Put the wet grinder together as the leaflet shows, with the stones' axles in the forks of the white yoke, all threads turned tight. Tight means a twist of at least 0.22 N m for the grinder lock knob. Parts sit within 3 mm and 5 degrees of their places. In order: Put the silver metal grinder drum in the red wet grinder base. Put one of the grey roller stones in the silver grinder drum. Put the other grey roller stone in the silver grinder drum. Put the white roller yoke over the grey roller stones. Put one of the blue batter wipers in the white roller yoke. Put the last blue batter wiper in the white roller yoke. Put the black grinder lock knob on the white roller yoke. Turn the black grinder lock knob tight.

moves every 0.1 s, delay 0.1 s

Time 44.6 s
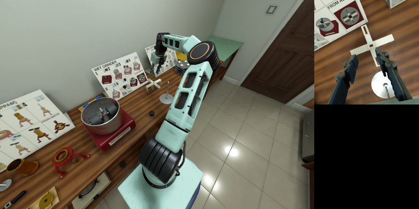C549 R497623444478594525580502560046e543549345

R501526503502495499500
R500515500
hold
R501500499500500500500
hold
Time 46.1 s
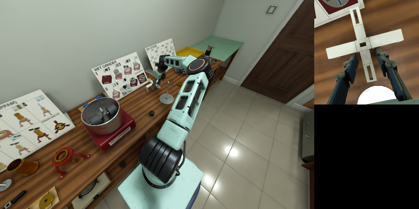C549 R499651445477594526575500566046e545561349

hold
R500500500500500500464
hold
hold
hold
hold
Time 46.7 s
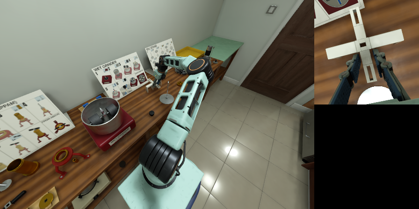C549 R499651445478594526575500566021e545561349

hold
R500499500
R500492500
R500481500
R500467500
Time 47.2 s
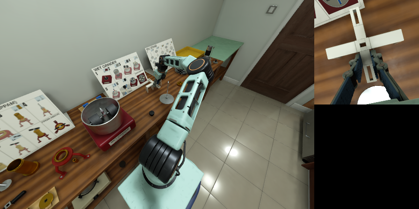C549 R499649445478594526575500566021e545559348

R500456500
R500449500
R499447498
R497447495
R493449490500499500500
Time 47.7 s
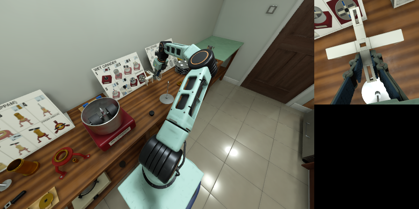C549 R498624444477594526575500566021e543548343

R489452483
R485455476500499500500
R481461470500499500500
R478467465499499500500
R475473461499498500500
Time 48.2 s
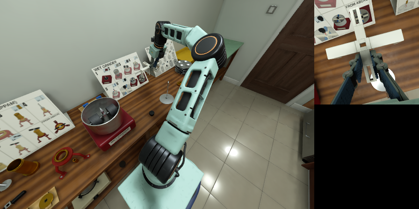C549 R491600433478594526574499567021e542532333

R473478459
R473484457
R472487456499498501500
R472491455
R472494455499499500500e497483476
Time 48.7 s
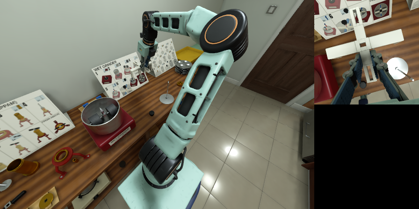C549 R476590410477594525573499569021e540519317

R471496454499499500500e501489480
R471497455e500491481
R472499456499499500500e502495486
R471499455499498500500e502496489
R471500455
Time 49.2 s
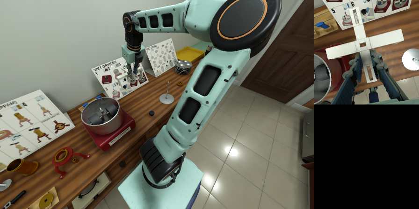C549 R460588386477594525572499570021e540514307

R471500455
R471500455
R471500455499499501500e499498496
R472500455500498501500e498499499
R472500455
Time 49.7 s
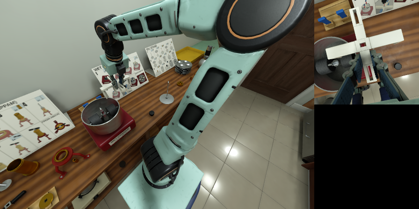C549 R445589361476594525571500571021e537510301

R471500455499499500500e490496502
R471502456499499500500e490499510
R476513463e489501513
R482526470
R489528483
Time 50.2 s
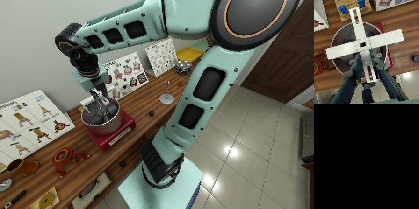C549 R430593339476594524570499572021e530508303

R496524494
R500514499
hold
R501500500500499500500
R500499501
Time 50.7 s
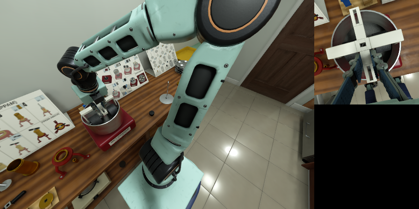C549 R428601336476594524569500572021e527507303

hold
hold
R500502500
R499504501
R499505501
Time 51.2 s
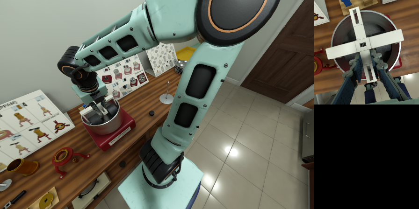C549 R428602336476594523569500572021e526507303

R499505501
R499505501
R499505501500500501500
R499505501
R500505501
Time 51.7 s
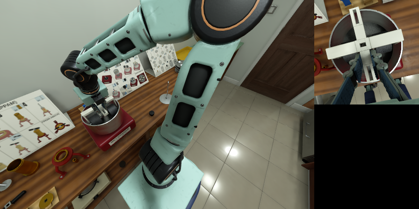C549 R427605337475594523569500572021e525507303

R500505500e495497496
R500505500e495497496
R500505500
R500506500
R499506500
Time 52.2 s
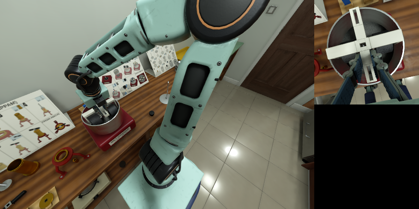C549 R427608337475594523569500572021e523506302

R500505500
R500505500
R500505500
R500505500
R500506500
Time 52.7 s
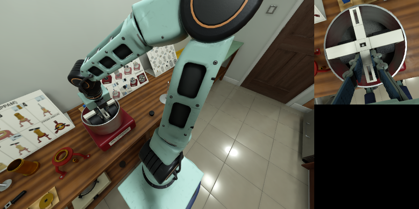C549 R427611337475594523569500572021e521505302

R499507501
R499506500
R499505501
R499505501
R500500500
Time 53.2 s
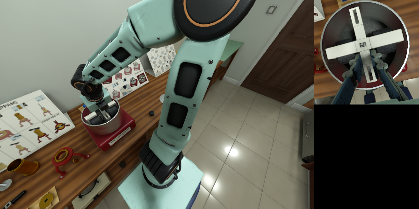C549 R427614337475594524569500573021e519505302

hold
hold
hold
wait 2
R499500501500500500519
hold
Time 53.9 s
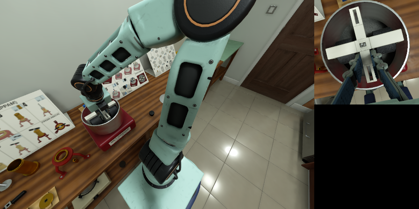C549 R427614337475594523569500573021e519505302

hold
hold
hold
hold
R503491497
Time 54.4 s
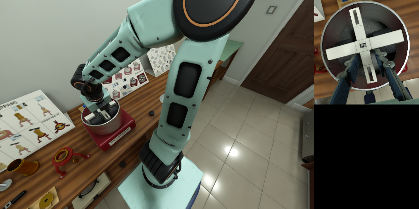C549 R427614337475594523569500573040e519505302

R504479496500500500518
R498469501
R487467507500499500500
R472477517e478495501
R462491525501499500500e459492500
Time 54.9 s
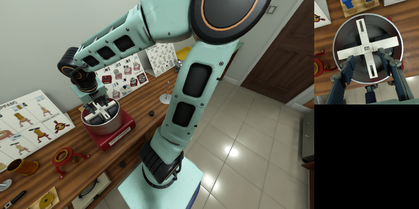C549 R422600340474594523568501573058e521506304

R459498527502499501500e457496508
R460499527e468507527
R460499529501499502500e472515539
R458501530501499502500e471519538
R456501530502499502500
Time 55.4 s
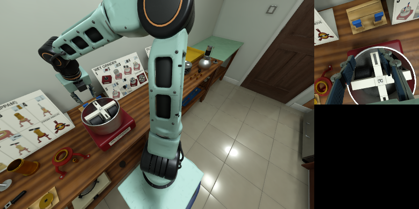C549 R401599355473593524567500574058e502511318

R457501529502499502500
R458504529502499502500
R458509530502499502500
R462519526502499502500
R469531522502498503500
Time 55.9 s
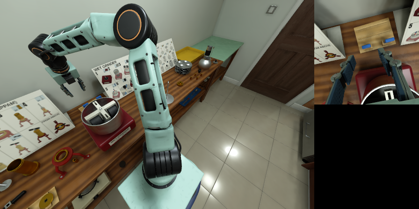C549 R379604370471592525565500576058e483524333

R480540514
R490545508502499502500
R496537502
R500527500
R500514499
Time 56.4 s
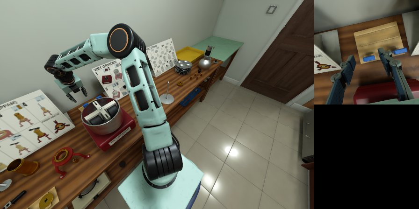C549 R373622374469591527564499577058e477532339

R500506499
hold
hold
R499509501500500501500
R498518502
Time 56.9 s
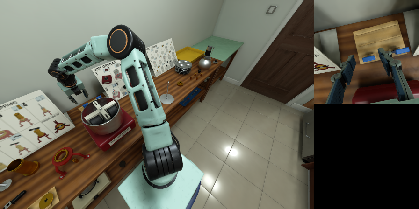C549 R373625374468591527564500577058e476533339

R498525502500501501500
R499525502
R499522500
R499516500
R500508500
